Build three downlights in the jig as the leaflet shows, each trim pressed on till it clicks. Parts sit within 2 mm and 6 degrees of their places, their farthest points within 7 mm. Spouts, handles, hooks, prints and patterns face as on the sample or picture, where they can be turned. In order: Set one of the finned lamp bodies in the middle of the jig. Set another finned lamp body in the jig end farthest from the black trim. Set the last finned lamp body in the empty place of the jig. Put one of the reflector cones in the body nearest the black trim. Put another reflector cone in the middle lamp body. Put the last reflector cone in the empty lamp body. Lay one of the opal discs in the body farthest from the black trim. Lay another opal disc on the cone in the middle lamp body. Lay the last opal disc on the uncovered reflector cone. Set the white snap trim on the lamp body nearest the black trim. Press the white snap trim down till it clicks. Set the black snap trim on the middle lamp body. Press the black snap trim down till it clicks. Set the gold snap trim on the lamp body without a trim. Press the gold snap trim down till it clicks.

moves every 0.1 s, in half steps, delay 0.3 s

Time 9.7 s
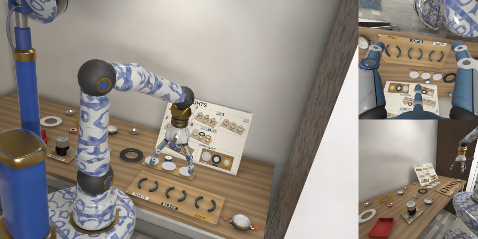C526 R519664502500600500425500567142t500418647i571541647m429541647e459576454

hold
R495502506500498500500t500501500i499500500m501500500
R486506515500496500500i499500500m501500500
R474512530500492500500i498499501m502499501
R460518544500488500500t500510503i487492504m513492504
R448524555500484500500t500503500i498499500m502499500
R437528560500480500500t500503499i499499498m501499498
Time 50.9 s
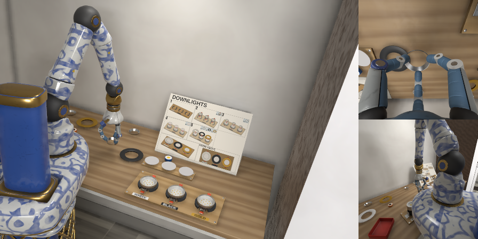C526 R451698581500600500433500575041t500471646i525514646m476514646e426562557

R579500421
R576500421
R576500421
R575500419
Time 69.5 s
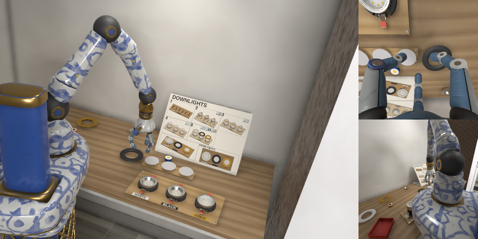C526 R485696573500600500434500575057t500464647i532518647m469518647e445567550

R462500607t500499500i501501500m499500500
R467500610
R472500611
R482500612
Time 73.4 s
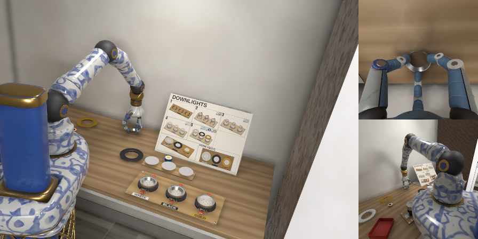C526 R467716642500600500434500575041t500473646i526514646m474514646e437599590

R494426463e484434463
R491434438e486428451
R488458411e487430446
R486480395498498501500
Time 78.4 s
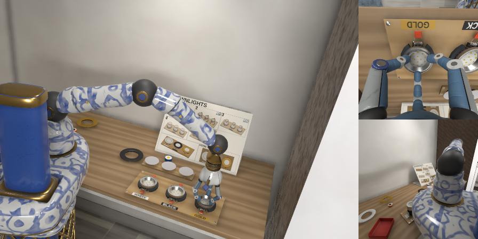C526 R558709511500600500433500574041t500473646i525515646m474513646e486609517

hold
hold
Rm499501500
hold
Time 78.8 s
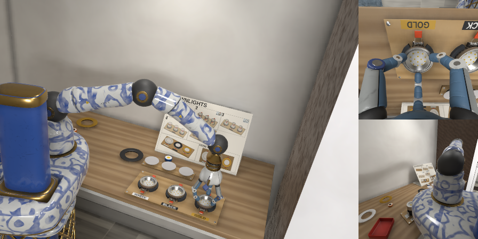C526 R558709510500600500433500574055t500464646i531518646m469518647e486609517

hold
Rm499501500
R498494501
R498482501m498501500
R498466508
R492456520m499500500
R483458543t500499500
R473470570e480456545
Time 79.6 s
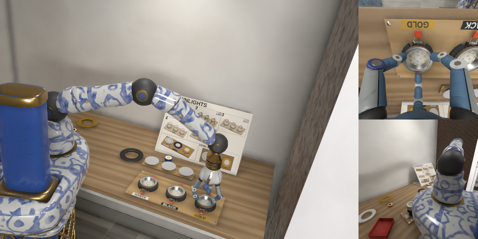C526 R558708511500600500433500574057t500464646i532518647m468519647e485608517

R465484587t500498500i502501500m499501500
R461492595
R459496596t500498500
R460500598
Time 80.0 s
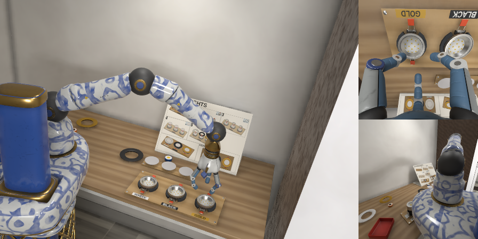C526 R554700519500600500433500574058t500463646i532518647m467519647e482599522

R460502598i501501500m499501500
R461506595t500499500
R466516584t500498500i502501500m498501500
R475530566
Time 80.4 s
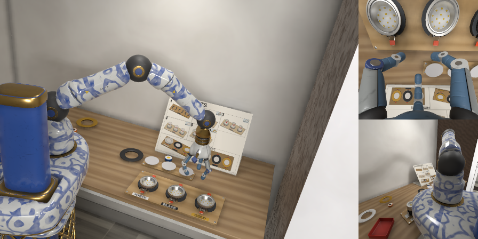C526 R546699540500600500433500575062t500461646i534519647m467519647e477593533

R484536540t500499500
R492532517
R498520504
hold
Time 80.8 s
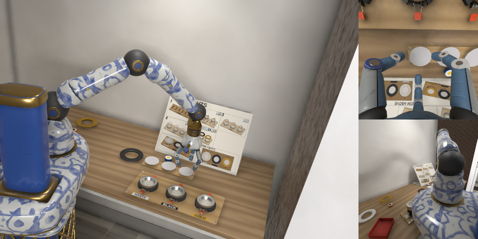C526 R539703558500600500433500575065t500459646i535520647m465520647e475592543

hold
hold
R500500500
hold
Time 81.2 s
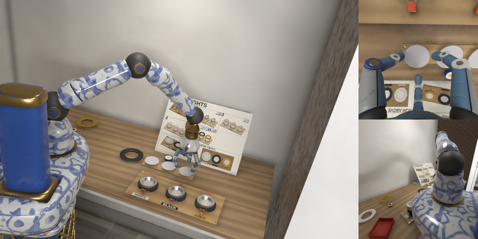C526 R538707560500600500433500574066t500459646i535520647m465520647e476595544

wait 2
R502512499
R502524499
R502526499
R501522497
R499512498
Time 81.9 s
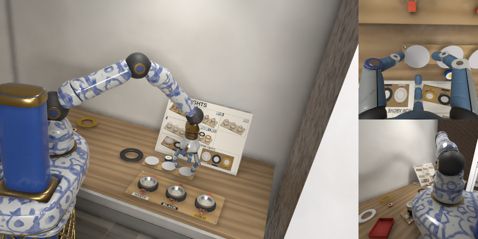C526 R538708560500600500433500574066t500459646i535520647m465520647e476595544

hold
hold
R500500500t500503500i497498500m502499500
Rt500508500i493496500m507496500
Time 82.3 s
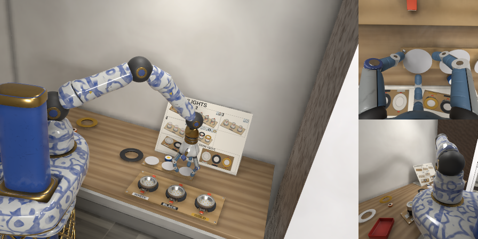C526 R538713560500600500433500575066t500459646i535520647m465520647e477598544

Rt500512500i489494500m510494500
Rt500501500i498499500m501499500
Rt500502499i495497498m504497498
Rt500506498i490494497m510495497
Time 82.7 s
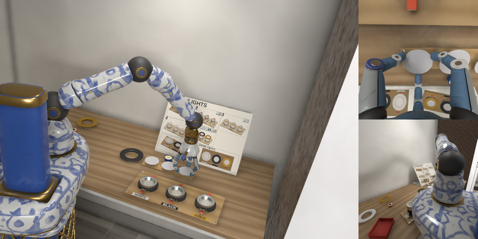C526 R538713560500600500433500574059t500463647i533519647m467519647e477598544

Rt500508498i489494497m511494497
Rt500508498i489494497m512494497
Rt500509498i488493496m513493496
hold
hold
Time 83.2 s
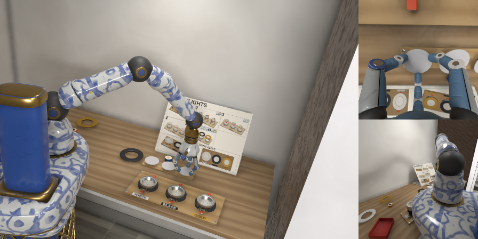C526 R538713560500600500433500574050t500467646i528516646m470517646e477598544

R500490500
R502474499
R503452491
R509442477
R519448450
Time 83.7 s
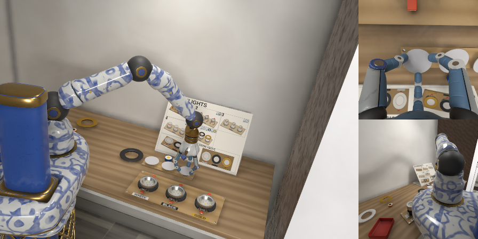C526 R538711560500600500433500574050t500467646i528516646m470517646e477598544

R531464428
R535480410
R538494403e518516456
R540500400
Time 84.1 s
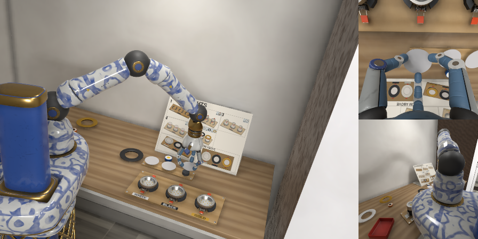C526 R541700552500600500433500575050t500467646i528516646m471517646e475592540

R540500400
R538504401
R538510403
R530524421
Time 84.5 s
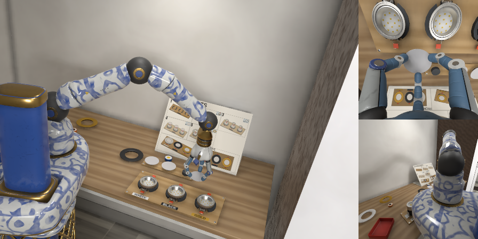C526 R549699532500600500433500574050t500467646i528516646m471517646e479595530

R522534444
R513534469
R504528488
R499516498
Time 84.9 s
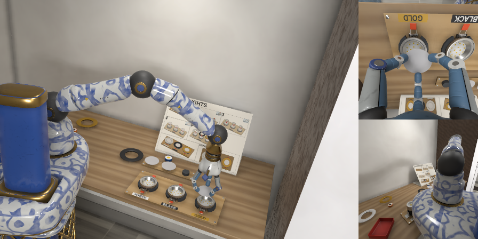C526 R556702513499600501433499574050t500467646i528516646m471517646e483603519

hold
hold
hold
hold
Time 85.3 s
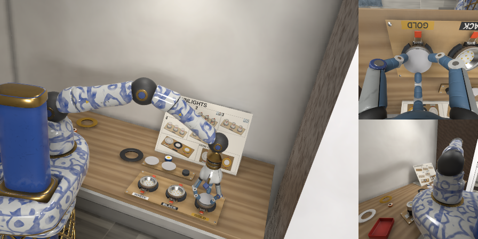C526 R557707510500600500433500574050t500467646i528516646m471517646e485608517

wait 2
R499508503
R498514504
R498512504
Ri488494496m512493496
R500500500t500505499i492496498m508496498
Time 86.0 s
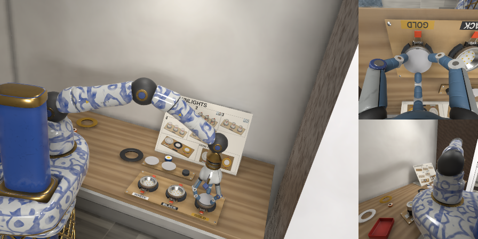C526 R557708511500600500433500574050t500467646i528516646m471517646e485608517

Rt500498500i500501500m501500500
Rt500493500i506504500m496503500
Rt500492500i507504500m495503500
Rt500494500i507505500m495503500
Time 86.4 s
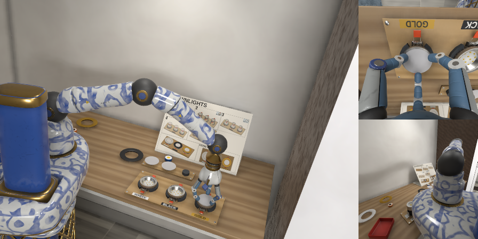C526 R557709511500600500433500574050t500467646i528516646m470517646e486609517

Rt500498500i504502500
Ri501501500
hold
hold
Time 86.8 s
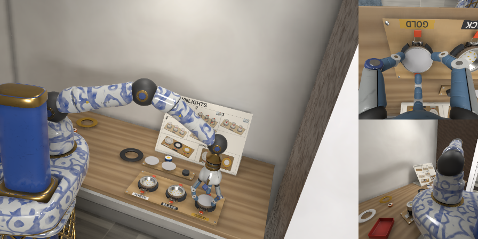C526 R557709511500600500433500574063t500460646i534520646m466520646e486609517

R500486500
R499470503
R490456514
R479452529
R461462553
R447476575
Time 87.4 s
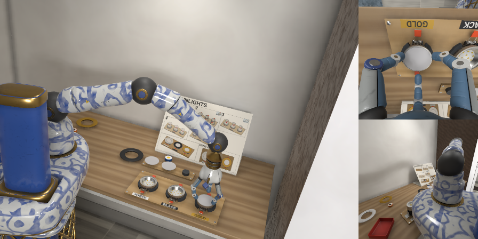C526 R557707511500600500433500574064t500460646i535520646m465520646e485607517

R439488588
R436496590
R436498590
R438498589
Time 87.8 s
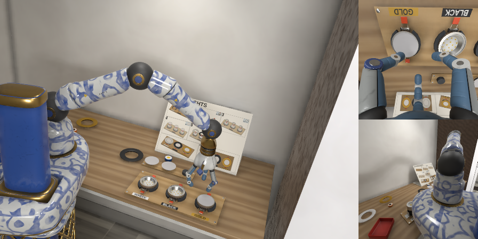C526 R550699522501600500433500574064t500460646i535520646m465520646e480595523

R436498590
R436500590e465474555
R438504589
R440510585
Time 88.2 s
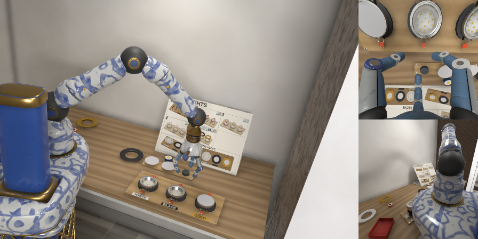C526 R536698541501600500433500575064t500460646i535520646m465520646e472585533

R451524570
R464536549t500499500i501500500m499501500
R479538526
R492530510
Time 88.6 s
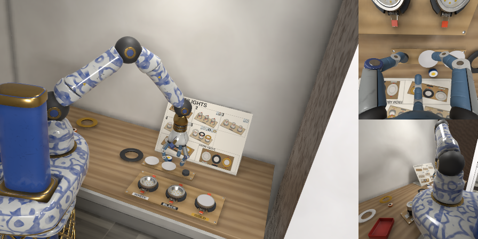C526 R523699560501600500433500575064t500460646i535520646m465520646e465581545

R498518501
hold
hold
hold
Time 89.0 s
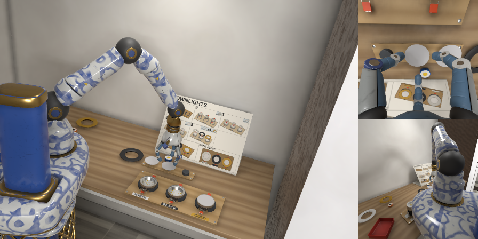C526 R518706567500600500433500575066t500459646i535520646m465521646e466584549

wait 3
R502510499
R503522498
R502526499
R500522500
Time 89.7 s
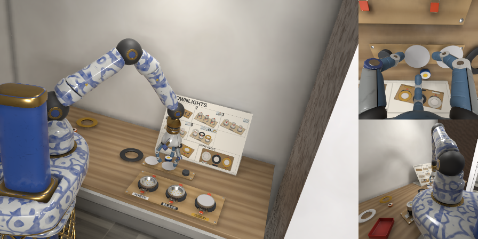C526 R518707567500600500433500575066t500459646i536520646m465521646e466584549

R500512500
hold
hold
Rt500505500i495498500m504497500
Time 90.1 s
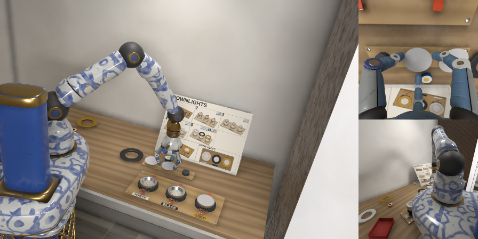C526 R518712567500600500433500575066t500459646i536520646m465521646e468588550

Rt500511500i491495500m509494500
Rt500512500i490494500m510494500
Rt500502500i498498500m503499500
Rt500503499i493496498m507497498
Rt500506497i489494496m511494496
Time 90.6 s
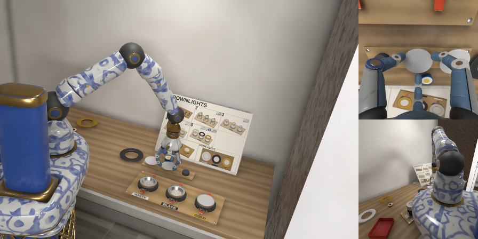C526 R518713567500600500433500575058t500464647i532519646m468518646e469588550

R499502498t500507497i488494496m512494496
Rt500507498
hold
hold
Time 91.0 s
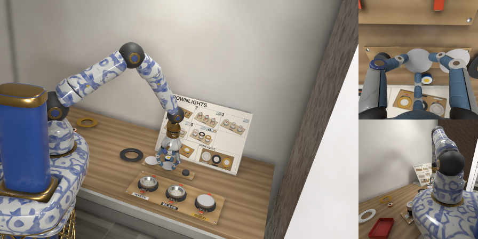C526 R518713567500600500433500575050t500468646i530516647m470516647e469588550

R500488500
R501470497
R504450488
R508440470
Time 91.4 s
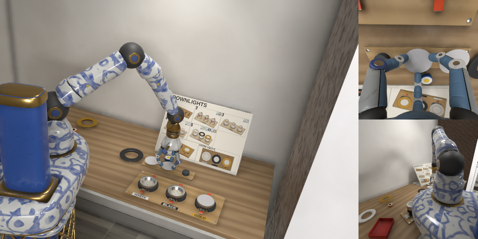C526 R518713567500600500433500575050t500468646i530516646m470516647e469588550

R513450438
R518468410
R522484395
R523494389
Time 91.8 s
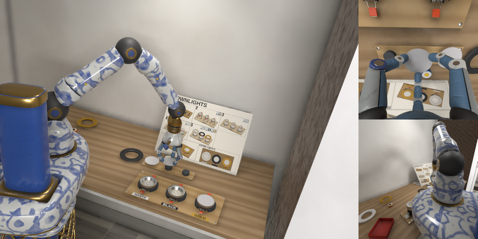C526 R519705565500600500433500574050t500468646i530516646m470516647e465582547

R522502388498502501500
R522508390
R520520409
R516532431e523524470
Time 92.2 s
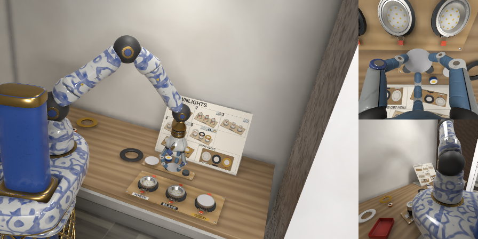C526 R523699542500600501433500575050t500468646i530516646m470516647e467579534

R509536460e520524486
R504530485
R501518497
hold
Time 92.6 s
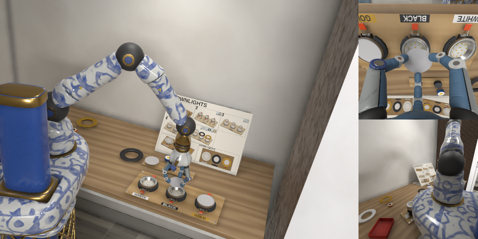C526 R527703523499600500434499575050t500468646i530516646m470516647e471582524

hold
hold
hold
hold
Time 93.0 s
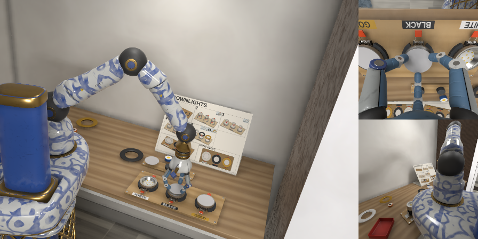C526 R528707520500600500434500575050t500468646i530516646m470516647e473585524

hold
R498508501
R497514502
R498510504
R499504503
R500500500t500504499i492496498m508497498
Rt500497500i499501499m501501499
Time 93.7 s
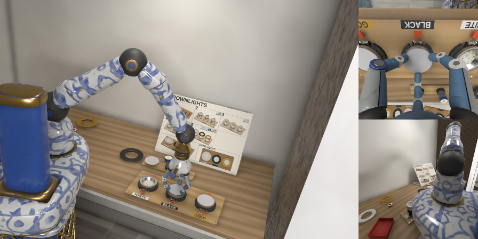C526 R528709521500600500434500575050t500468646i530516646m470516647e474586524

Rt500493500i504503500m496503500
Rt500492500i505504500m495504500
hold
hold
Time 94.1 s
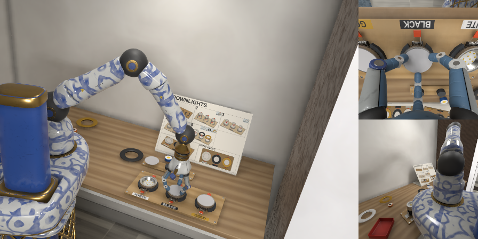C526 R528709521500600500434500575051t500467646i529516646m471516646e474586524

hold
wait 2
R500486500
R499470503
R490456517
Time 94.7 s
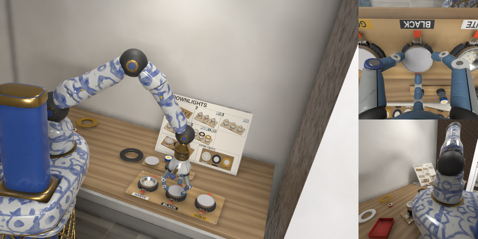C526 R528709521500600500434500575064t500460646i534520646m466520647e474586524

R479452536
R465462563
R453478583500498500500
R445492596
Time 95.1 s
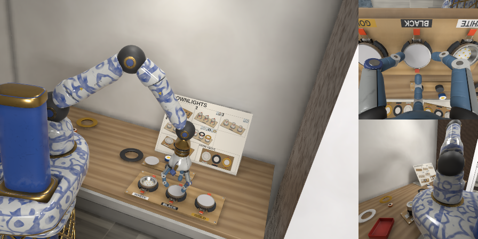C526 R527704522500600500434500575064t500460646i534520646m466520647e471582525

R442498599
R442500599
R443500600
R444502599
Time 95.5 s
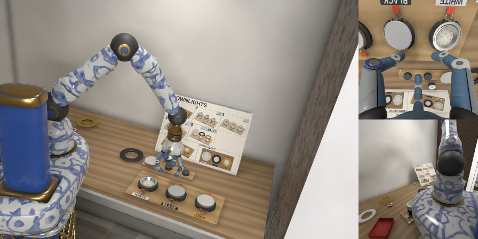C526 R518698539501600500433501575064t500460646i534520646m466520647e464575533

R447508595t500499500i501501500m499501500
R455522579
R465534558
R479538534
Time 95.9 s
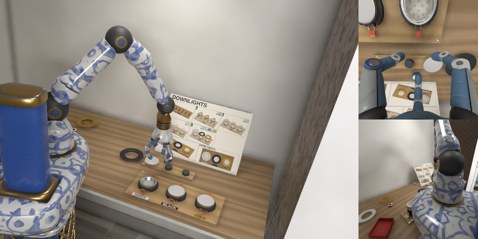C526 R505699560500600500433501575064t500460646i534520646m466520647e457573544

R492530513
R498518501
R502506499
hold
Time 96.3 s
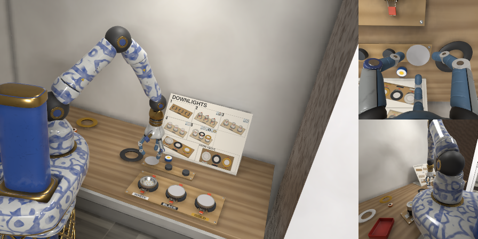C526 R498704573500600499433500575066t500459646i535521646m465521646e456576553

hold
hold
hold
hold
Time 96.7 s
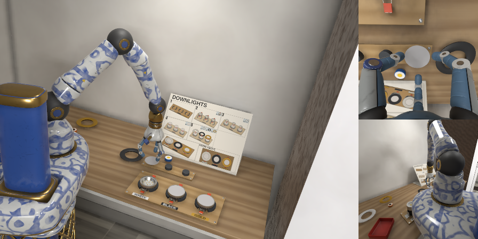C526 R498707573500600500433500575066t500459646i535521646m465521646e457577553

R500512500
R500524500
R501526502
R501522502
R500512500
hold
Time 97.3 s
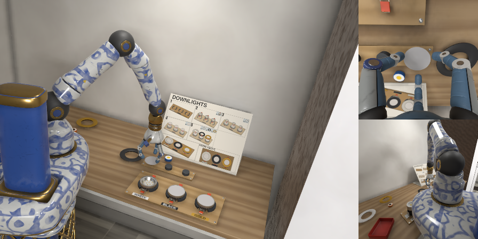C526 R498711573500600500433500575066t500459646i535521646m465521646e458579554

hold
R500500500t500505500i496497500m505497500
Rt500510500i491494500m509494500
Rt500511500i490494500m510494500
Rt500501500i498499500m503498500
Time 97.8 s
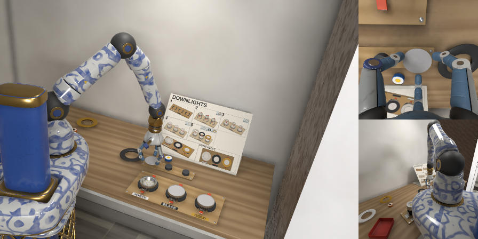C526 R498713574500600500433500575066t500459646i535521646m465521646e460581555

Rt500504499i493496498m507496498
Rt500508498i489494496m511494496
Ri488494496m512493496
Rt500508498
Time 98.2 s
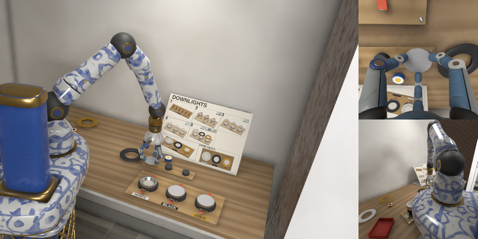C526 R498713574500600500433500575051t500467646i529516647m471516647e460581555

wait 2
R500488500e491492504
R501474497
R499454488
R501442473
R500448444
